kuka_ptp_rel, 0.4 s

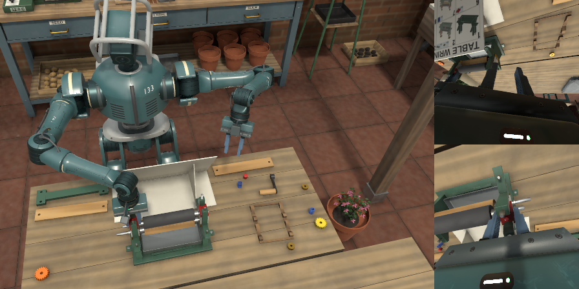R joints 98 19 -100 79 -82 83 59, 525 -64 183, 3 0 -100, 0 -100 0, 29. L joints 112 87 -87 124 -79 85 10, 386 326 312, 36 -21 -91, 50 87 -1, 37. Torso joints 408. Base. Camera 1301 -16 1372, -66 20 -73, 24 97 5

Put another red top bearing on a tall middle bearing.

R: PTP_REL {A1 -0.03, A2 0.04, A3 0.01, A4 0.03, A5 -0.02, A6 -0.08, A7 0.00}
R: GRIP(44.2)
